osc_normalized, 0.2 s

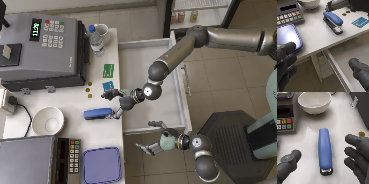R 820 -107 922, 83 0 -56, 0 -100 1, 75, tips 0 -47 145, 23 45 147, 0 45 147, -23 45 147. L 662 38 923, 79 -35 -51, -46 -88 -11, 90, tips 0 55 145, 23 -53 147, 0 -53 147, -23 -53 147. Camera 682 257 1855, 0 -41 -91, -100 8 -3

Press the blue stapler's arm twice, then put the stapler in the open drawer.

[0.001, 0.001, -0.034, 0.000, 0.000, 0.000, -0.19, 0.000, 0.000, 0.000, 0.000, 0.000, 0.000, 0.000, 0.000, 0.000, 0.000, 0.000, 0.000, 0.002, 0.002, -0.034, 0.000, 0.000, 0.000, -0.44, 0.000, 0.000, 0.000, 0.000, 0.000, 0.000, 0.000, 0.000, 0.000, 0.000, 0.000, 0.000]
